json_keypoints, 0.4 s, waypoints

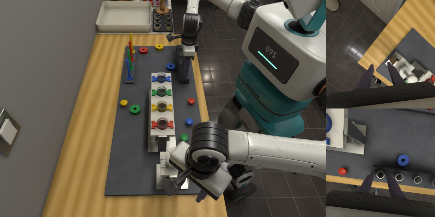R 296 -287 70, 0 0 -100, -34 -94 0, 46. L 548 268 195, 0 0 -100, 47 -88 0, 50. Base. Camera 691 401 777, -23 -57 -79, -93 36 2
{"right": {"points": [296.3, -287.8, 189.8, 307.2, -256.5, 69.9, 284.5, -318.5, 69.8]}, "left": {"points": [548.2, 268.0, 315.1, 564.3, 237.0, 195.1, 531.4, 298.8, 195.2]}, "base": [0.0, 0.0, 0.000]}

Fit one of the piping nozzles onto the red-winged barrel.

{"right": {"points": [296.2, -287.7, 186.7, 303.6, -266.7, 66.8, 288.5, -308.1, 66.7]}, "left": {"points": [548.3, 267.9, 315.3, 564.3, 236.9, 195.3, 531.4, 298.7, 195.4]}}
